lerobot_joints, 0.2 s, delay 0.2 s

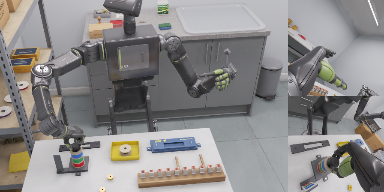R joints 97 50 -114 63 -45 93 62, 468 -345 983, -1 -1 -100, -58 81 0, 27, tips 14 26 124, 25 67 125, 7 68 125, -10 43 56, -22 42 51. L joints 11 24 36 118 100 -63 39, 432 292 1227, 24 -97 9, -92 -26 -29, 96, tips 15 12 123, 21 -106 124, 4 -106 125, -13 -107 122, -28 -104 102. Torso joints 471. Base. Camera 1606 -220 2023, -80 14 -58, 19 98 -3
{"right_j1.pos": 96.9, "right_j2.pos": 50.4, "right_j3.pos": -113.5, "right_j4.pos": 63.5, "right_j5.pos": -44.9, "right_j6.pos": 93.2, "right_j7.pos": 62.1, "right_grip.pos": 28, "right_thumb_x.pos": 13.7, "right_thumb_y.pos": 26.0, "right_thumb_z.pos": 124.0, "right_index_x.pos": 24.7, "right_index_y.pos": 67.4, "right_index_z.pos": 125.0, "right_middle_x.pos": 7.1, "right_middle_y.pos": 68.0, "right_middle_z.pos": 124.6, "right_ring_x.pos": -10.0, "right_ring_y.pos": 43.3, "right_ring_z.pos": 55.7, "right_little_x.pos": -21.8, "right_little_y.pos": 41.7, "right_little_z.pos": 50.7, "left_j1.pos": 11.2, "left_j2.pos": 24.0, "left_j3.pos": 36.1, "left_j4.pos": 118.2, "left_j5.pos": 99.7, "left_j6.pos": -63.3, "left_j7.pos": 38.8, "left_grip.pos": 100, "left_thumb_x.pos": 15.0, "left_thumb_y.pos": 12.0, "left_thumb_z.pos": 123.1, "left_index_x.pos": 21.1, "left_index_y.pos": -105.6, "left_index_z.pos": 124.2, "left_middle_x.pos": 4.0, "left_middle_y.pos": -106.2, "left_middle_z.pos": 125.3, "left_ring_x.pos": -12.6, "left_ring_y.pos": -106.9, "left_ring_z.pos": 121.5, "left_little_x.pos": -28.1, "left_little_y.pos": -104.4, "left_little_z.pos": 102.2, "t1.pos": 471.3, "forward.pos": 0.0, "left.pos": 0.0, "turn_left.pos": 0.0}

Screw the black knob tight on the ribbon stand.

{"right_j1.pos": 101.4, "right_j2.pos": 67.7, "right_j3.pos": -114.9, "right_j4.pos": 85.0, "right_j5.pos": -48.1, "right_j6.pos": 62.0, "right_j7.pos": 105.1, "right_grip.pos": 12, "right_thumb_x.pos": 20.1, "right_thumb_y.pos": 63.0, "right_thumb_z.pos": 108.0, "right_index_x.pos": 21.4, "right_index_y.pos": 48.4, "right_index_z.pos": 118.3, "right_middle_x.pos": 5.9, "right_middle_y.pos": 51.1, "right_middle_z.pos": 117.6, "right_ring_x.pos": -10.1, "right_ring_y.pos": 43.5, "right_ring_z.pos": 55.6, "right_little_x.pos": -21.5, "right_little_y.pos": 41.7, "right_little_z.pos": 50.7, "left_j1.pos": 11.3, "left_j2.pos": 24.0, "left_j3.pos": 36.0, "left_j4.pos": 118.1, "left_j5.pos": 99.6, "left_j6.pos": -63.3, "left_j7.pos": 38.7, "left_grip.pos": 100, "left_thumb_x.pos": 15.0, "left_thumb_y.pos": 12.0, "left_thumb_z.pos": 123.1, "left_index_x.pos": 21.1, "left_index_y.pos": -105.6, "left_index_z.pos": 124.2, "left_middle_x.pos": 4.0, "left_middle_y.pos": -106.2, "left_middle_z.pos": 125.3, "left_ring_x.pos": -12.6, "left_ring_y.pos": -106.9, "left_ring_z.pos": 121.5, "left_little_x.pos": -28.1, "left_little_y.pos": -104.4, "left_little_z.pos": 102.2, "t1.pos": 471.2, "forward.pos": 0.0, "left.pos": 0.0, "turn_left.pos": 0.0}
